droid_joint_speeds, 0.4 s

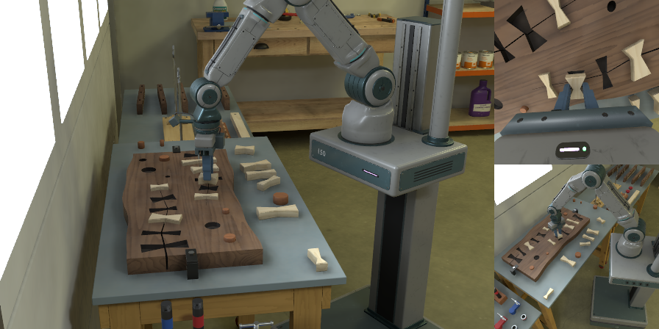R joints 9 36 -4 108 4 36 25, 538 -110 84, -1 0 -100, -66 -75 1, 23. Torso joints 574. Base. Camera 1357 1238 723, -54 -76 -36, -82 58 0

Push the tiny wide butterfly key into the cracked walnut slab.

[0.01, 0.03, 0.00, 0.00, 0.00, -0.03, -0.01, 1.00, 0.000, 0.000, 0.000, 0.000]
